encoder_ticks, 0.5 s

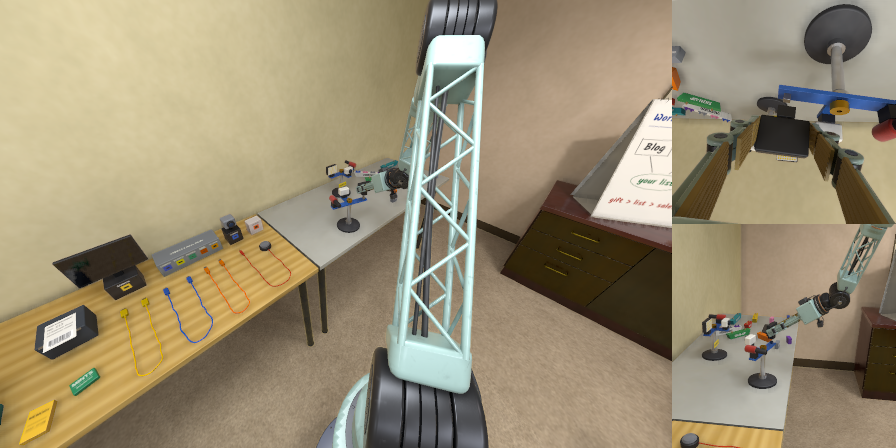R joints 57 44 109 121 37 -151, 698 -702 238, 78 -25 -58, 31 95 0, 74. Torso joints 149. Camera 43 150 812, 57 -55 -61, -69 -72 0
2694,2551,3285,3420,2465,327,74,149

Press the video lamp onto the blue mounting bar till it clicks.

2696,2568,3284,3427,2476,309,65,149
